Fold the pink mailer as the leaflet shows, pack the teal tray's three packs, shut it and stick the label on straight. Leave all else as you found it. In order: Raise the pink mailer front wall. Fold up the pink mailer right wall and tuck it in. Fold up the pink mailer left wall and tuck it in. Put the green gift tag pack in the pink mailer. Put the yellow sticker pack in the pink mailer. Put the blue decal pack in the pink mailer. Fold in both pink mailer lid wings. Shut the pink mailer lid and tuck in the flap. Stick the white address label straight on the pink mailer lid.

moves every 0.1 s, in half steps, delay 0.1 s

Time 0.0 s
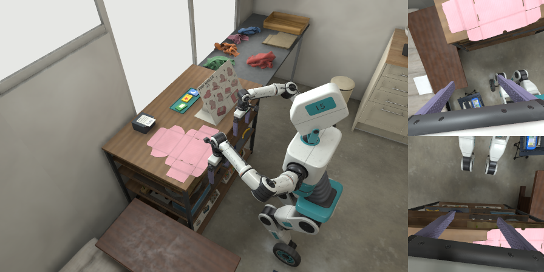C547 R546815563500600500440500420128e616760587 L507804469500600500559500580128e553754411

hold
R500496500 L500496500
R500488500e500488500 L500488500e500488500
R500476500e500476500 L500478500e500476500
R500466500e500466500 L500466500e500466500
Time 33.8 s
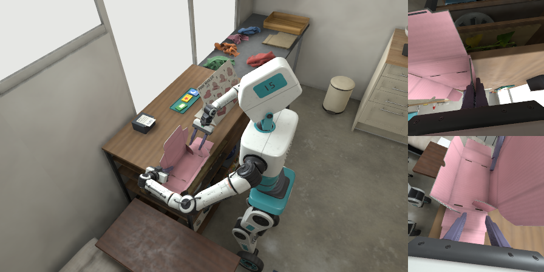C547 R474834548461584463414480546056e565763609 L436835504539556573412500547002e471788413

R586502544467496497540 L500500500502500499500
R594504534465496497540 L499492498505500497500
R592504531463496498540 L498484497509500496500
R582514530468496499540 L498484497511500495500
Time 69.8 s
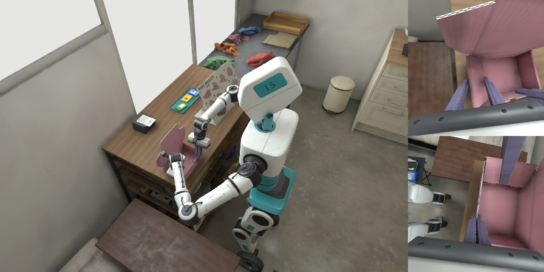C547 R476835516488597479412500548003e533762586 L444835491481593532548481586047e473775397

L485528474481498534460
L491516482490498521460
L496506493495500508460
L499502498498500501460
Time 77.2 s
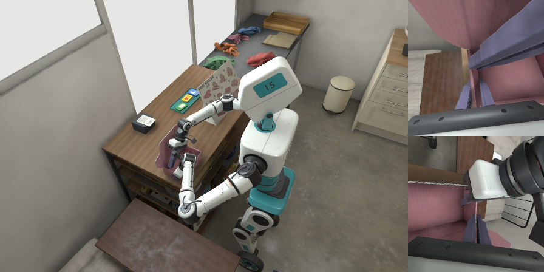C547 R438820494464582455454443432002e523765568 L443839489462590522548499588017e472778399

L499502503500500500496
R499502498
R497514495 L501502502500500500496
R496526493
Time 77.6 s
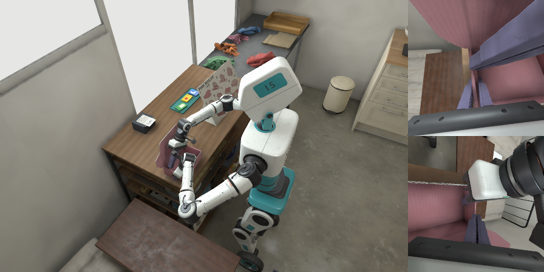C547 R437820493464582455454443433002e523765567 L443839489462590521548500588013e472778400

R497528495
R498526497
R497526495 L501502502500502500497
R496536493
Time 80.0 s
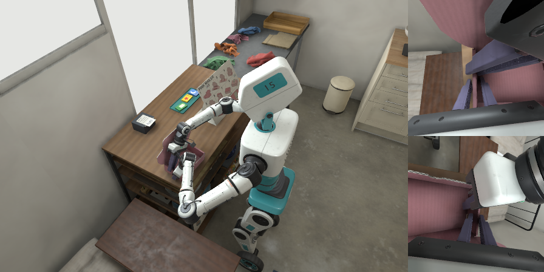C547 R438825492467584457453446431016e522767564 L442837490461589523548499588026e472778399

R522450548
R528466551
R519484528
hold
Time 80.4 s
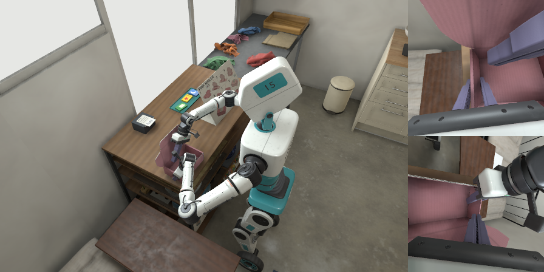C547 R442815502464582455453443432002e526763575 L443839489462590521548499588026e472778399

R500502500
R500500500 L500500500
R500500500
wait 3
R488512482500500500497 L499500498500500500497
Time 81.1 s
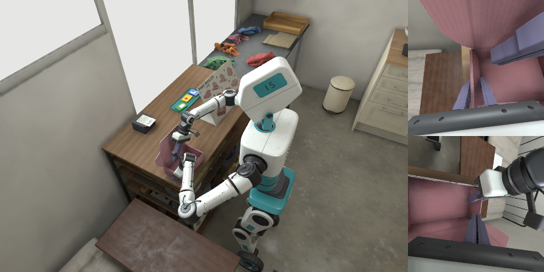C547 R443815502465582455453443433002e527762576 L443839489462590521548499588026e472778400

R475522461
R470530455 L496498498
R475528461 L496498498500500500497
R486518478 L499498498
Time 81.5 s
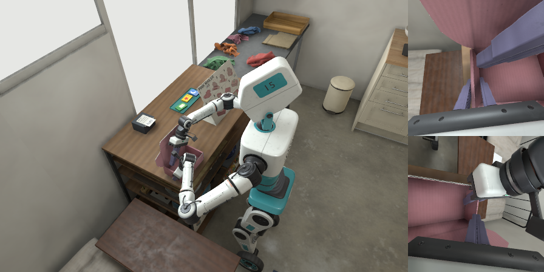C547 R438820494465582455453443432000e522765566 L443839489462590522548499588020e472778399

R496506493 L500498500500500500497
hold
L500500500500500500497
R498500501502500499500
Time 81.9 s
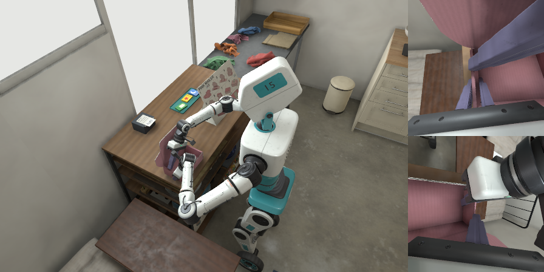C547 R437821492465582455453443433000e522765565 L443839489462590522548499588018e472778399

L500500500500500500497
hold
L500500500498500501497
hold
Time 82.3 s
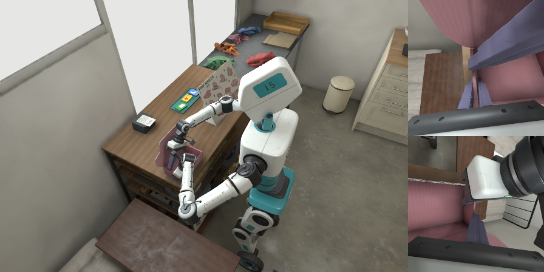C547 R436821492465583456453444432000e522765565 L443839488462590522548499588010e472778399

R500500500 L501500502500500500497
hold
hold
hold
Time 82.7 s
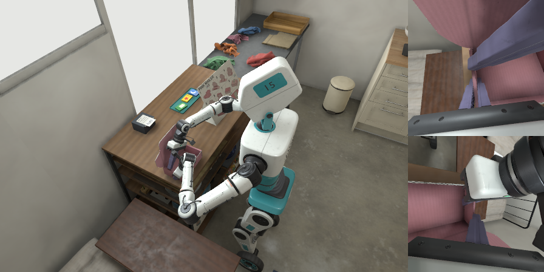C547 R436821492465583456453444432000e522765565 L443839489462590521548500588008e472778399

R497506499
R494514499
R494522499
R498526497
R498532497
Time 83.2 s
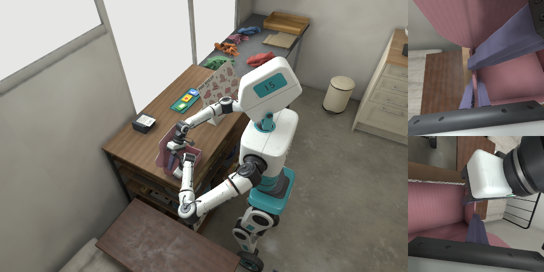C547 R435823492465582455453443432000e522766563 L443839488462590521548500588008e472778399

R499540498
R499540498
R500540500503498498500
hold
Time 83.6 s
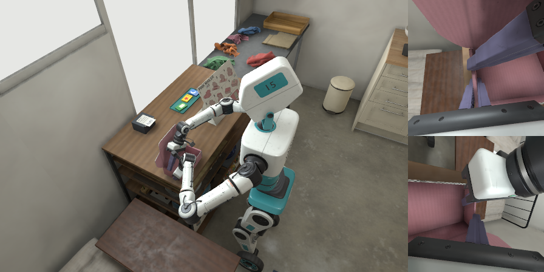C547 R435824491465581454454442433000e522767563 L443839488462590521548500588009e473778399

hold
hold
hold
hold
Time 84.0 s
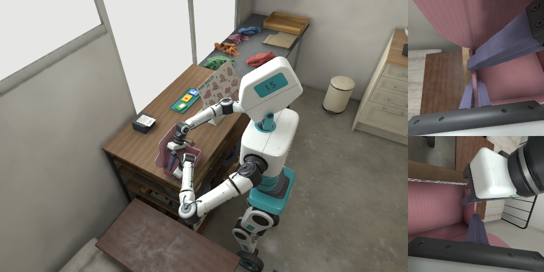C547 R435824492465581453454442433000e522768563 L443839488462590521548500588009e473778399

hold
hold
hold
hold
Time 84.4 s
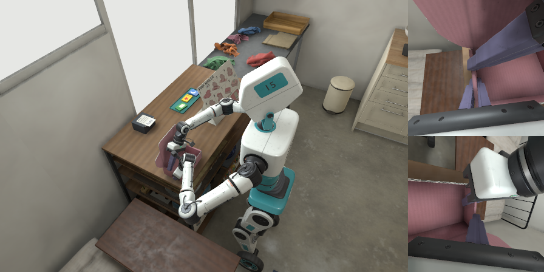C547 R435824492465581453454442433000e522768563 L443839488462590521548500588009e473778399

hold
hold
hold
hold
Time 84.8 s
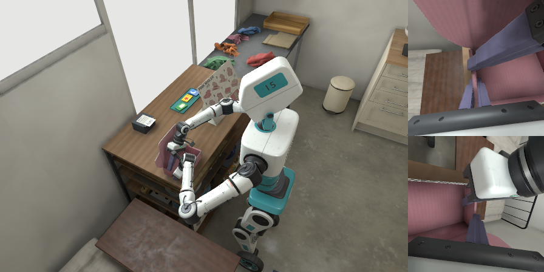C547 R435824492465581453454442433000e522768563 L443839488462590521548500588009e473778399

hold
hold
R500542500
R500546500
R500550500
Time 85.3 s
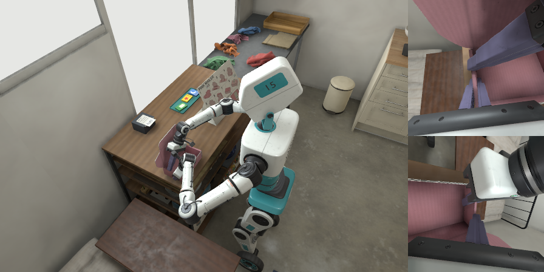C547 R435824492465581453454441433000e522768563 L443839488462590521548500588009e473778399

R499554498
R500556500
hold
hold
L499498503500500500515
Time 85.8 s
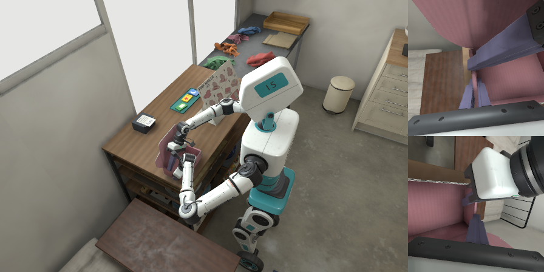C547 R435825491464580452455441433000e522768564 L443839488462590521548499588009e473778399

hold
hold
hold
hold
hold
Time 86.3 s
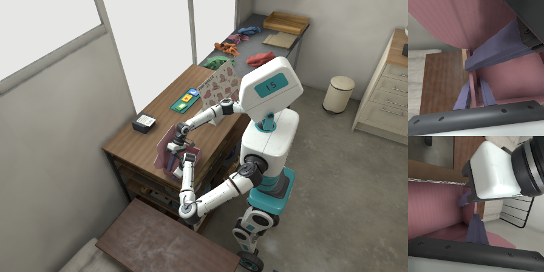C547 R435825490464580452455440434000e522769563 L443839488462590522548499588024e472778399

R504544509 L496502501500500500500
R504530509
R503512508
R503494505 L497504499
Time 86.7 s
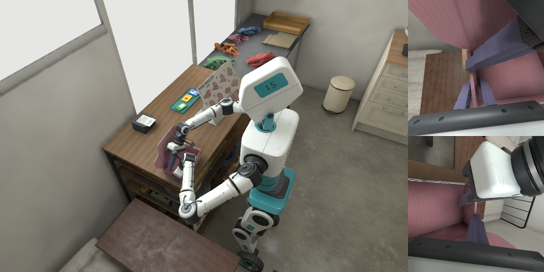C547 R435825491464581453455441433000e522768563 L443839489462590522548499588024e472778399

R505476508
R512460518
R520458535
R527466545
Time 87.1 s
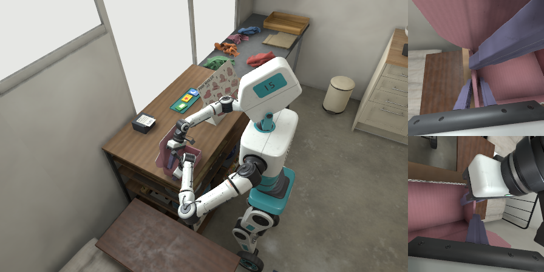C547 R437819495465582455454443432000e523763569 L443839489462590522548499588024e472778399

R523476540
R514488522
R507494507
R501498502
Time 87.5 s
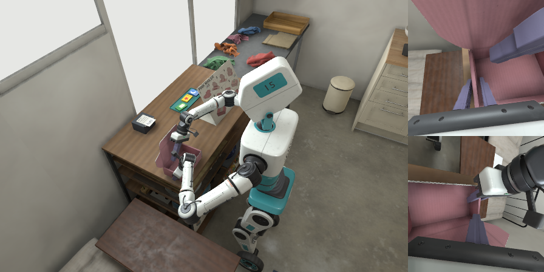C547 R441814501465582455454443432000e526762575 L443839489462590522548499588024e472778399

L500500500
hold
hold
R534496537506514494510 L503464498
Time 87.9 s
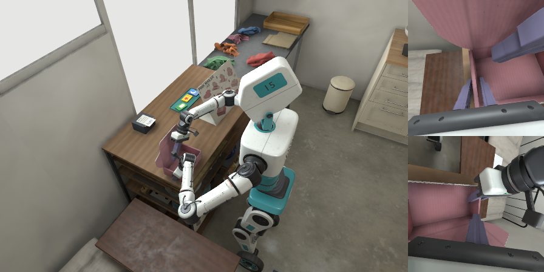C547 R441814502466583455454444432000e526762575 L443839489462590521548499588024e472778399

R569488577510528489517 L507426496
R585484593511532488500 L509412496
R585486590512530485516 L511416495497504499504
R582488590512530485500 L512424485492518498500
